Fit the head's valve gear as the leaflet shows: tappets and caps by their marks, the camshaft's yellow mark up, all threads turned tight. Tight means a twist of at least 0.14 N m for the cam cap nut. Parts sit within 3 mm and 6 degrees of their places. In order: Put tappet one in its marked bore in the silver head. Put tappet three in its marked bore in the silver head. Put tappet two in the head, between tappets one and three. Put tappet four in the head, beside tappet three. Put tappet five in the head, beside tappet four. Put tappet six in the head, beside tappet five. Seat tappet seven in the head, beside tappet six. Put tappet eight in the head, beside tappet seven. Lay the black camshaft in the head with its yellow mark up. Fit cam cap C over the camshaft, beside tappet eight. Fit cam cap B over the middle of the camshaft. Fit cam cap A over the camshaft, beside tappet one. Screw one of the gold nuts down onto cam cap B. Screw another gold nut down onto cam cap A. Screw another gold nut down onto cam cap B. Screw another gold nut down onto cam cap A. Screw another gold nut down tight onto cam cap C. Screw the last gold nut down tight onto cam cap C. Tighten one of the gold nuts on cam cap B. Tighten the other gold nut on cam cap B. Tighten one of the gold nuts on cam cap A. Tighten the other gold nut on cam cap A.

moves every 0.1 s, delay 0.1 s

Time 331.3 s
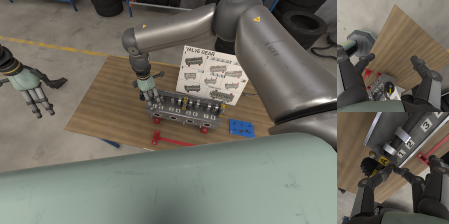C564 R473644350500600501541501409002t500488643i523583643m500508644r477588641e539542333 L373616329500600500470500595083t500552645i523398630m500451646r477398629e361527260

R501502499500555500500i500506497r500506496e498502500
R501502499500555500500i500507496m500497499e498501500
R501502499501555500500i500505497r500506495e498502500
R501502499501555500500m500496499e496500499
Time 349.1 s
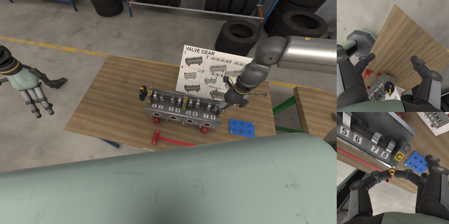C564 R570640328500600500591500541007t500485629i523577645m500510630r477578644e631545296 L373615329500600500470500595083t500552645i523398630m500451646r477398629e361527259

R502504499
R501504499500500499500
R501505499
R501505499
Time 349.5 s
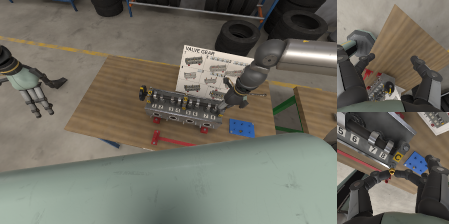C564 R571642328500600500591500541007t500485629i523577645m500510630r477578644e631545296 L373615329500600500470500595083t500552645i523398630m500451646r477398629e360527259

R501505499
R500505499
R500504499
R500504499
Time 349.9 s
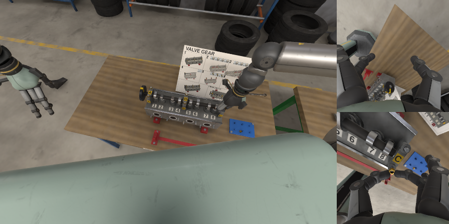C564 R571645328501600500591499541007t500485629i523577645m500510630r477578644e630546297 L373615329500600500470500595083t500552645i523398630m500451646r477398629e361527259

R500505499
hold
R500499499
hold
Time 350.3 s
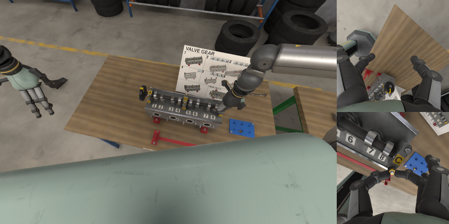C564 R571646328501600500591499541007t500486629i523577645m500511630r477578644e630547297 L373615329500600500470500595083t500552645i523398630m500451646r477398629e360527259

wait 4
R499500498500508500500
R498500498500518500500
R498500498500533500500
R498500498500546500500
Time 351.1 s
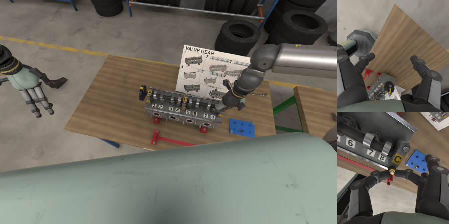C564 R571646328501600500596499529007t500486629i523577645m500511630r477578644e630547297 L373615329500600500470500595083t500552645i523398630m500451646r477398629e360527259

R499500498500552500500
R499500498500553500500e499501502
R499500498501554500500
R499500499501554499500
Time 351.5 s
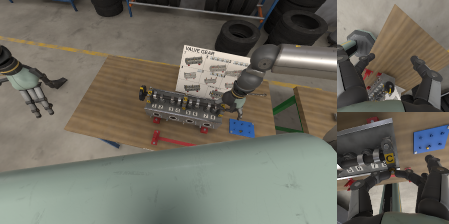C564 R571646328500600500590500457007t500486629i523577645m500511630r477578644e630548297 L373615329500600500470500595083t500552645i523398630m500451646r477398629e360527259

R500500499500554500500
R500500499500553500500e499500502
R500500499500553500500
R500500499500553499500
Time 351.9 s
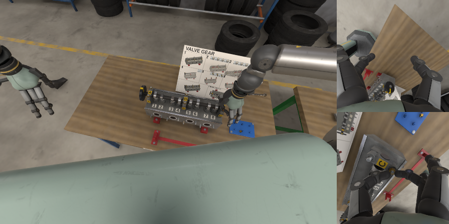C564 R571646328500600500531500405007t500486629i523577645m500511630r477578644e630549297 L373615329500600500470500595083t500552645i523398630m500451646r477398629e360527259

R500500499500554499500
R501500499500554500500e500499501
R501500498500553500500
R501500498500553500500
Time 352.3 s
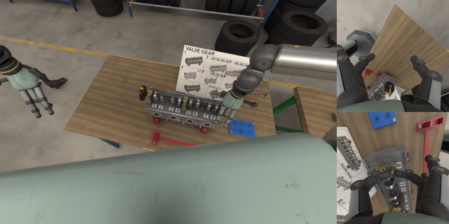C564 R570646328500600500454500411007t500486629i523577645m500511630r477578644e630549297 L373615329500600500470500595083t500552645i523398630m500451646r477398629e361527259

R501500498500553500500
R501500498500551500500t500502499m500495498
R501500497500539499500t500501499m500498499
R501500497500525499500t500499500m500501500
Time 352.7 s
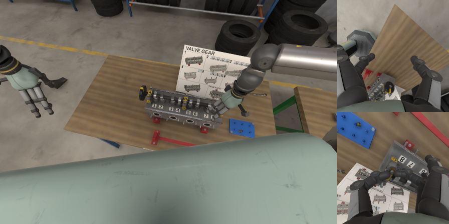C564 R570646328500600500405500470007t500486629i523577645m500510630r477578644e631550296 L373615329500600500470500595083t500552645i523398630m500451646r477398629e361527259

R501500498500512500500
Rt500499500m500501500
Rt500498500m500502500
Rt500496500i500505498m500505500r500505498
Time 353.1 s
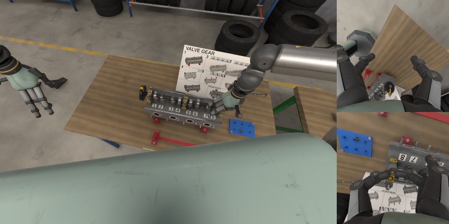C564 R571646328500600500400500493008t500485629i523577645m500511630r477578644e631550296 L373615329500600500470500595083t500552645i523398630m500451646r477398629e361527259

Rt500496500i500511494m500506500r500510495
Ri500516491r500513493
Ri500516490r500516490
Ri500514490r500511493
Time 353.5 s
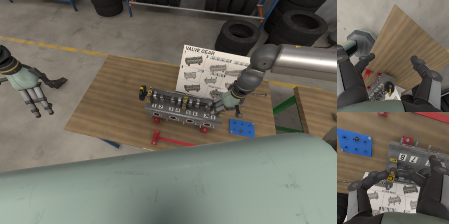C564 R571646328500600500400500493017t500481629i523586641m500516630r477586641e631550296 L373615329500600500470500595083t500552645i523398630m500451646r477398629e361527259

R501499499500496500500i500509493r500509494e499496502
R501498499501489500500i500506495r500506496
R501498500501475501500i500504497r500506496
R500499499500460501500r500504497
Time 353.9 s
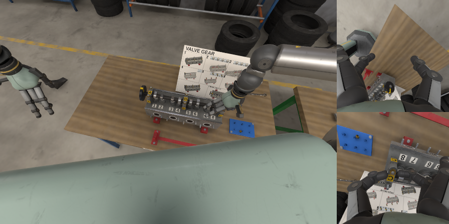C564 R571646328500600500401501485019t500481629i523600631m500517630r477599632e631550296 L373615329500600500470500595083t500552645i523398630m500451646r477398629e361527259

R500499499500450500500
R500499499500446500500
R500499499500446500500e498495504
R501500499500446500500
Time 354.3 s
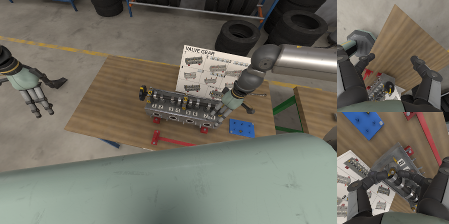C564 R571646328500600500433500426019t500480629i523603629m500518630r477602630e631550296 L373615329500600500470500595083t500552645i523398630m500451646r477398629e360527259

R501499500500446500500
R501499499500447500500
R500500499500447501500
R500500499500446501500
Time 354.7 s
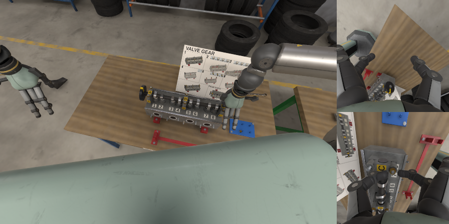C564 R571645328500600500508500400019t500480629i523603629m500518630r477602629e631548296 L373615329500600500470500595083t500552645i523398630m500451646r477398629e361527259

R500499499501446500500e499496502
R500499499501446500500
R501500499500446500500
R501500499500446500500
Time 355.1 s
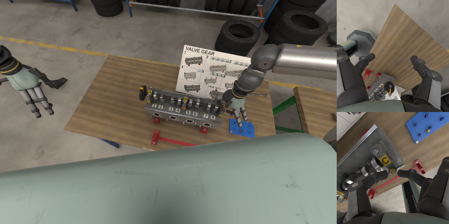C564 R571646328500600500578500437019t500480629i523603629m500518630r477602629e631548296 L373615329500600500470500595083t500552645i523398630m500451646r477398629e360527259

R500500499500455500500t500503500m500497500
R500501499500468500500t500505500m500495500
R501502499500482500500e499497503
Rt500504500m500495500
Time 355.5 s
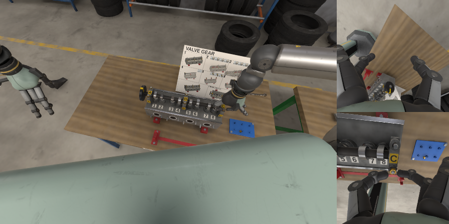C564 R571646328500600500600500498015t500482629i523603629m500516630r477602629e630548297 L373615329500600500470500595083t500552645i523398630m500451646r477398629e361527259

R500499499t500503500m500496500
R500499498500500500500t500503500
R500499499500504500500t500499499m500498499
R500500499500511500500t500501498i500497502m500495497r500498502
